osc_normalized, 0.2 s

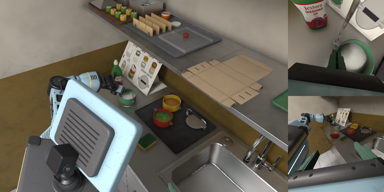R 360 -64 319, 2 95 -32, 100 -1 3, 110. L 355 795 53, 36 45 -82, 79 -61 1, 3. Base. Camera 249 -407 1037, 17 74 -65, 98 -22 0

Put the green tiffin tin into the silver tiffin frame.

[0.000, 0.000, 0.000, 0.000, 0.000, 0.000, -1.00, 0.001, 0.000, -0.016, 0.000, 0.000, 0.000, 1.00, 0.000, 0.000, 0.000]
